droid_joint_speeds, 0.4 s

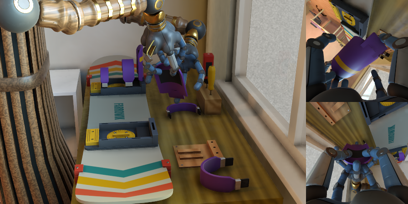R joints -68 -40 40 125 37 -65 -72, 424 -141 291, 25 43 -87, -33 88 34, 49, tips 0 -34 179, 36 0 179, 0 35 179, -35 0 179. L joints -17 9 3 69 57 -96 -109, 447 -105 215, -43 -76 -49, 25 43 -87, 180, tips 0 95 178, 93 0 180, 0 -105 179, -92 0 180. Torso joints 674. Base. Camera 233 -1559 743, 9 92 -38, 99 -10 -1

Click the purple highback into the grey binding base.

[0.00, 0.00, 0.00, 0.00, 0.00, 0.00, 0.00, 0.82, 0.000, 0.016, 0.000, -0.011, 0.000, 0.000, 0.000, -0.015, 0.000, 0.014, 0.000, 0.000, 0.00, 0.00, 0.00, 0.00, 0.00, 0.00, 0.00, 0.17, 0.000, -0.061, 0.000, -0.096, 0.000, 0.002, 0.000, 0.106, 0.004, 0.096, 0.000, -0.001, 0.000, 0.000, 0.000, 0.000]
